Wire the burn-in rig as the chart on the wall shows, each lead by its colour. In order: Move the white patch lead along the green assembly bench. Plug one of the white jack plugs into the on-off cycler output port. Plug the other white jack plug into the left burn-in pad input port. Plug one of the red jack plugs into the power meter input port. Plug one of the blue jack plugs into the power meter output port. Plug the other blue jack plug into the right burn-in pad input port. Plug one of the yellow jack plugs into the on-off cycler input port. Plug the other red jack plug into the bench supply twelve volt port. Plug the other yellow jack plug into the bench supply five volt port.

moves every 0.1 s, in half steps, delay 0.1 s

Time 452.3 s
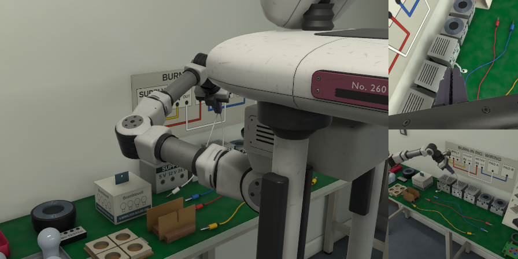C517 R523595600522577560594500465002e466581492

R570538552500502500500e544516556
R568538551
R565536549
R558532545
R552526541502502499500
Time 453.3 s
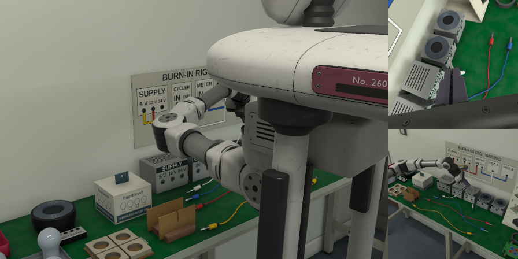C517 R548609619523577560593500464002e484585511

hold
hold
hold
hold
R508502491
R516506483
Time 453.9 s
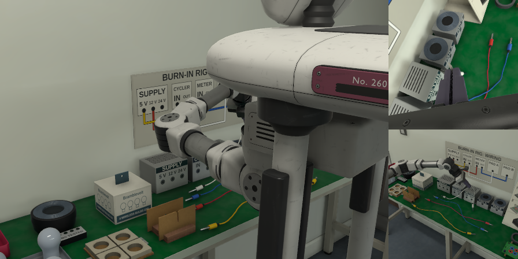C517 R549609619523577560593500464002e486585512

R525510472500498500500
R533514463
R539518457500496500500
R540522454500496500500
R540528452498494501500
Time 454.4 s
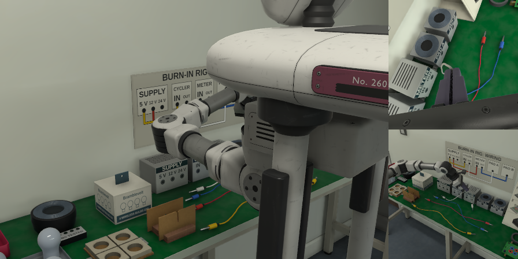C517 R555612612522576561594500465002e484586511

R540534452498494501500
R538542453500494500500
R534550454500494500500
R529554458500494500500
R528558460500492500500
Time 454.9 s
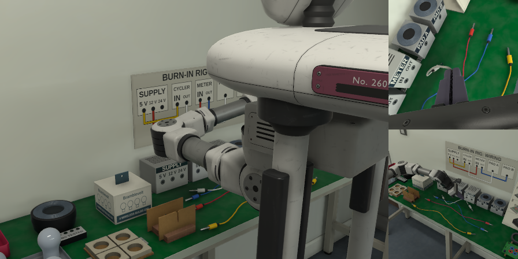C517 R566622599518577562596500471002e483590510

R522564462499490498500
R519568465499490498500
R511572467500490500500
R508574470500490500500
R505576474500490500500
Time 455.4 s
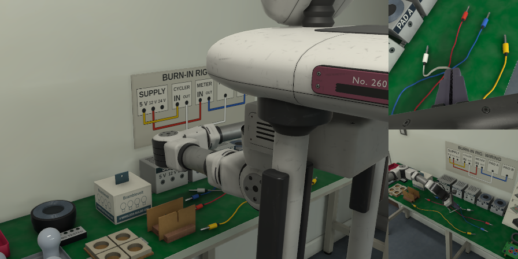C517 R570637591514576563598500478002e484597510

R505574475498490501500
R505566475498490501500
R504554478500492500500
R502542485500494500500
R502530491500496500524
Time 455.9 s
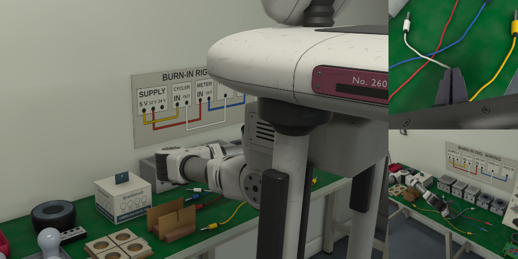C517 R571655584508577564599500487002e485609508

R501516496
hold
hold
hold
hold
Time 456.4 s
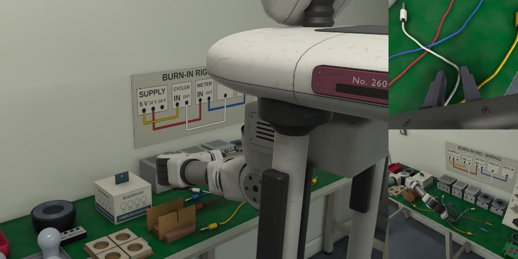C517 R571658583508577564599500488026e485610508

hold
hold
hold
R498488499
R491474498500498500500
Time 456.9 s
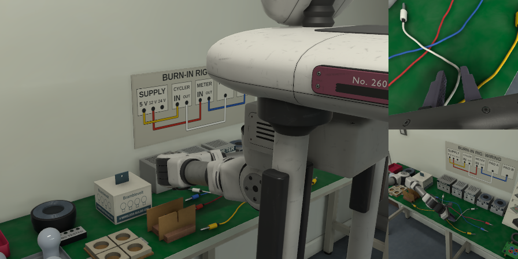C517 R571658584508577564599500488026e485610508

R479460498500492500500
R464458498500486500500
R451468498500476500500
R441486497500468500500
R436496496500462500500e490494495
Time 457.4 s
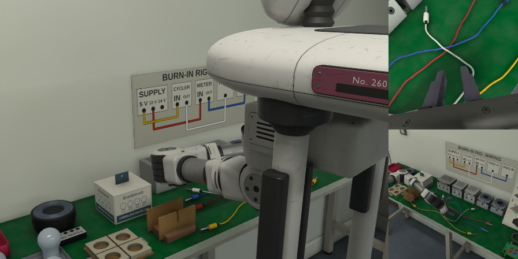C517 R563650583500577564600500501026e483607507

R432500498500460500500e492500494
R430500496498458501500e492500494
R432500496498458501500
R431500494500458500500
R433500493500458500500
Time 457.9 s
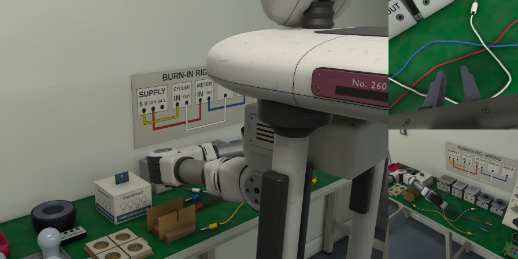C517 R547650582478577560594500535026e480607505

R431500494500458500500e491478498
R433502493498458501500e491450505
R431500494498458501500e491442505
R433500493500458500500e495452504
R433500491500458500500e494462500
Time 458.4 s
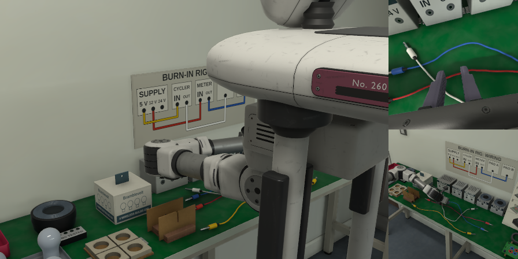C517 R528650580456577546572500569026e478598505

R434500491499460498500e493462498
R437500492499460498500e496464499
R441500493500462500500e498472501
R452500492498468501500e501474502
R460500493498474501500e498472501
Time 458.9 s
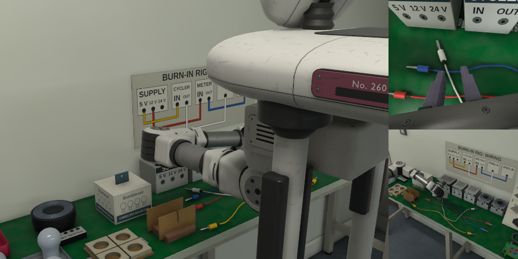C517 R513650577444578529546500589026e477590504

R470498497500482500500e501482502
R480500498500488500500e498496499
R489500499e498500499
hold
hold
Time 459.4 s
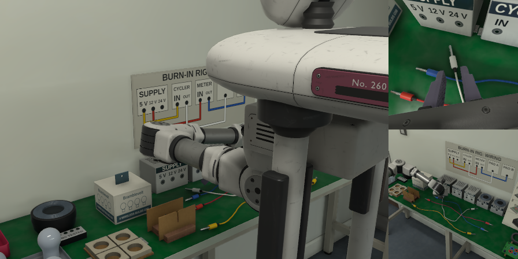C517 R508650577442578523537500593026e476588504

R500500500500498500500
hold
R500500500500500500500
R498504501
R491510505500500500500
R481522508500498500500
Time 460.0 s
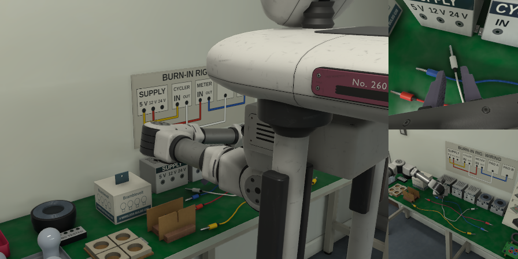C517 R508650577441578523537500593026e476588504

R472532511
R472536511500498500500
R478534509500498500500
R485530507
R489526505
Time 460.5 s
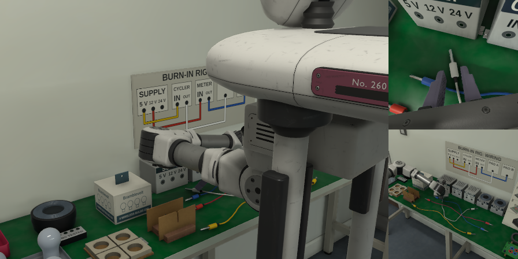C517 R502658579441578522535500594026e476592503

R492518502
hold
hold
R498502501500500500474
R500500500
hold
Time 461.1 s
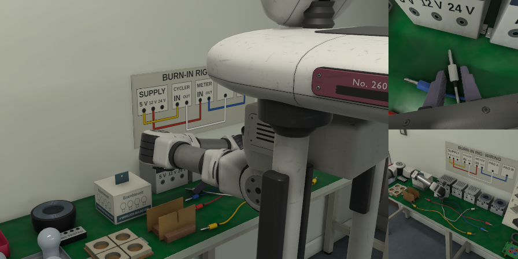C517 R501660580441578522535500594026e476593503

hold
hold
hold
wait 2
R501488504500502500500
R504476505500506500500
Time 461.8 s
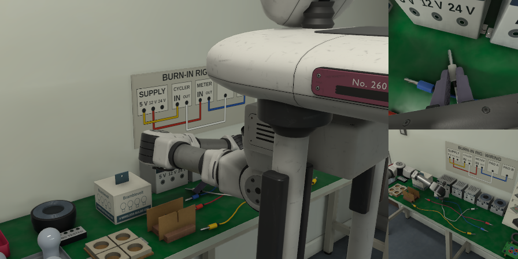C517 R501660580441578522535500594011e476593503

R511458507500512500500
R517448509500516500500
R534440517500522500500
R553442522500528500500
R575460527500534500500
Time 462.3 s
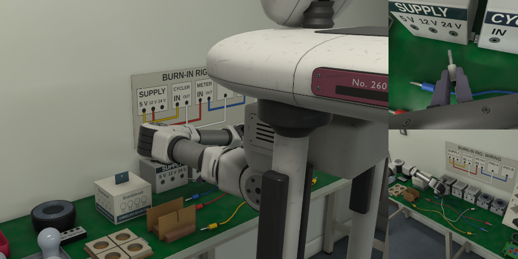C517 R504650582444578528545500589011e475587503

R587482532500536500500
R577506539500536500500
R553520544500534500500
R526528544500528500500
R508530541500522500500
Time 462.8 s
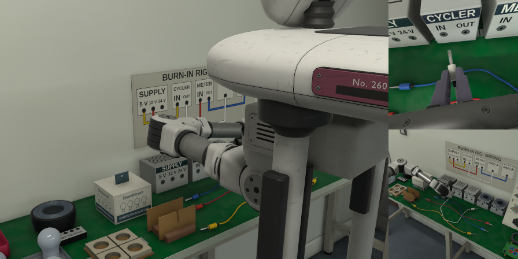C517 R522647591454578543569501572011e481585508

R498524534502516499500
R495520525502512499500
R494510514
hold
hold
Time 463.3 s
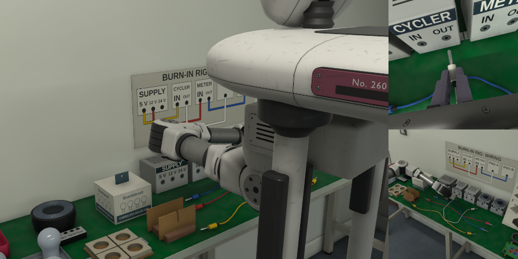C517 R522652599461577550578500562011e482588509

hold
R495500506
R489500512500498500500
R486500517
R488498516
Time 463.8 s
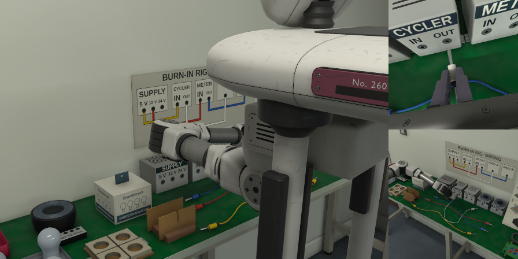C517 R521652600460577549578500563011e482588509

R490498514
R489500512
R489500512
R490500514
R488500516
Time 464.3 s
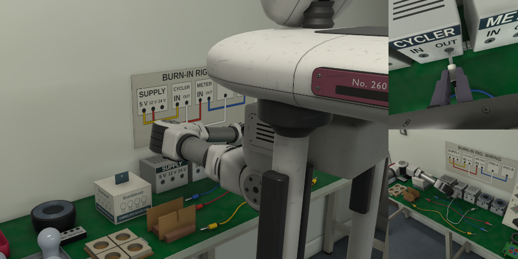C517 R518652604460577549578500563011e482588510

R486500517
R485500519
R483498520
R480498525503500503500
R478498525
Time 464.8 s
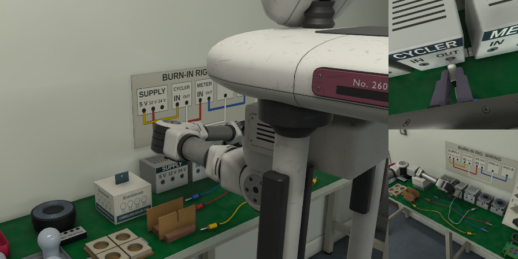C517 R515652607460578548577500563011e483589510

R476498530506500505500
R473498535
R473498533
R477496526507502504500
hold
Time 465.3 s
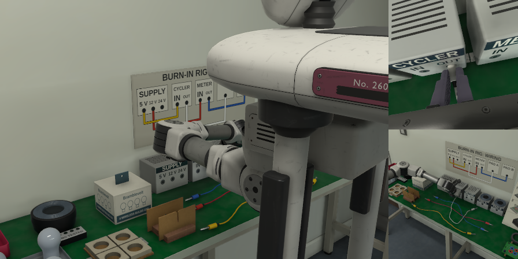C517 R514652609460578547577501563011e484589511

hold
R486496517507500502500
R492498509
R499498502504500501500
R501498498
R503498495
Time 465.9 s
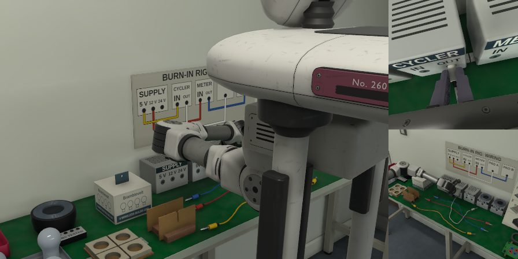C517 R514652609460578548577500563012e484589511

R503498495500500500500
hold
R503498497500500500500
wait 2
R501498498500500500515
R500498500
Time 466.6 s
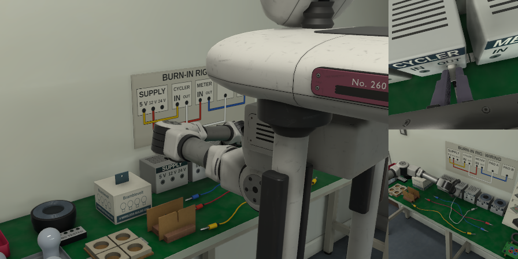C517 R514652609460578549578500563011e483589510

hold
hold
hold
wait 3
R505490494
R510478486
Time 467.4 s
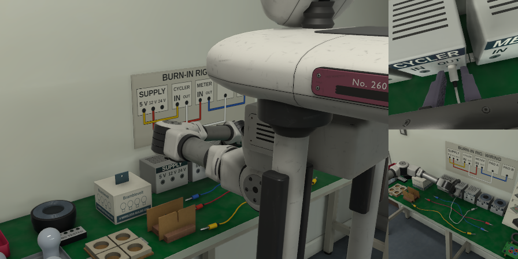C517 R514652609460578549578500563026e483589510

R518464478
R522454470
R526450467e494464494
R524452468
R522462475
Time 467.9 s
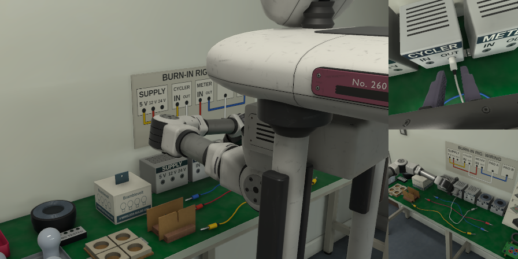C517 R519642603460577549578500563026e481581508

R516472483
R508486491
hold
hold
R500500500
B499497500
